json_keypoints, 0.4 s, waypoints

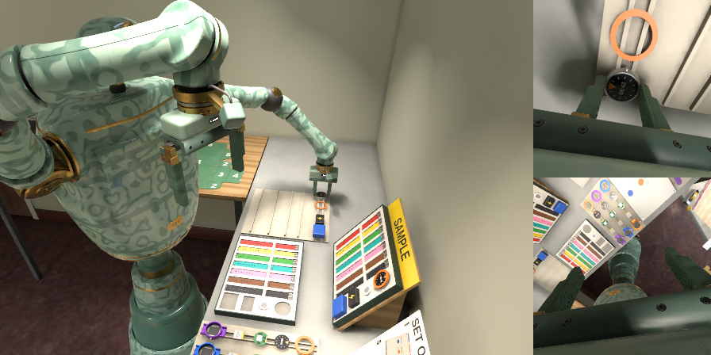R 463 -158 583, 3 0 -100, -10 -99 0, 110. L 327 616 33, -1 0 -100, -92 -40 1, 44. Base. Camera 790 -491 885, -46 70 -55, 83 55 -1
{"right": {"points": [459.2, -158.0, 702.8, 469.8, -93.1, 583.2, 456.3, -222.4, 582.5]}, "left": {"points": [328.0, 616.0, 153.5, 297.5, 603.7, 33.7, 356.4, 629.1, 33.2]}, "base": [0.0, 0.0, 0.000]}

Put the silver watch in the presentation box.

{"right": {"points": [459.4, -158.2, 703.1, 470.0, -93.3, 583.5, 456.4, -222.6, 582.9]}, "left": {"points": [327.3, 615.0, 166.9, 302.5, 604.8, 46.9, 352.1, 626.4, 47.0]}}
